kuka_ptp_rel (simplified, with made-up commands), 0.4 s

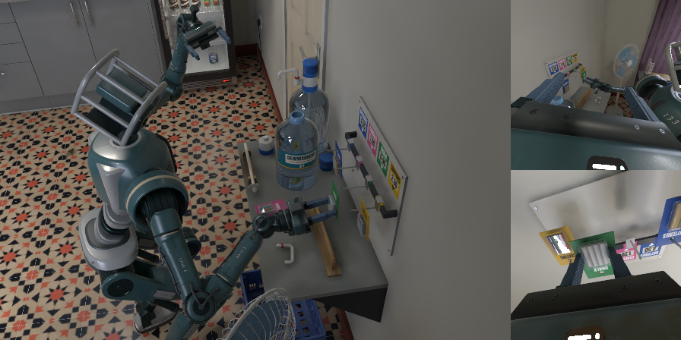R joints -3 47 1 124 -36 -42 74, 516 -412 210, 92 -30 23, 31 95 1, 45. L joints 80 40 -14 95 -54 79 -27, 397 154 520, 5 -100 -7, -98 -4 -22, 110. Torso joints 245. Base. Camera -92 -1290 1264, 30 70 -65, 90 -43 -5

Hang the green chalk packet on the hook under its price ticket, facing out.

R: PTP_REL {A1 0.85, A2 -2.40, A3 -0.05, A4 -1.19, A5 -4.59, A6 2.38, A7 1.38}
R: GRIP(43.0)
